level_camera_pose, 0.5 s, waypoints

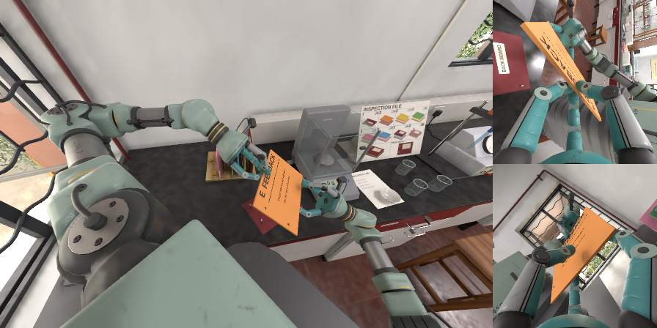R 174 406 305, -84 -48 25, -45 88 14, 69, tips 0 -8 147, 52 29 147, -52 30 147. L 49 345 307, 76 54 -37, 52 -84 -17, 0, tips 0 10 146, 5 -5 146, -5 -5 145. Base. Head 43 45. Camera 1529, 0 71 70, 100 0 0
R544601326416452525455588514069t500500500i500500500m500500500 L512586327576554463552416483000t500500500i500500500m500500500 B500500500 E500500

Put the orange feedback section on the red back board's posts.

R540600327416452526455588514069i501501500m500501500 L512586327576554463552416483025t500476485i474517477m525517478
